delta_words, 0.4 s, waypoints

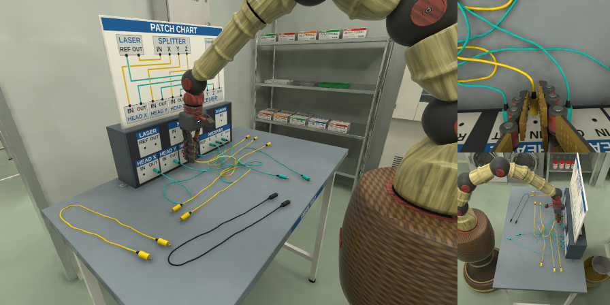R -148 364 801, -12 99 10, -61 0 -79, 12. Base. Camera 418, -1 40 92, 100 2 0

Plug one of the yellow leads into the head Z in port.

R left 8 up 1 away 4 close 12 B500500500
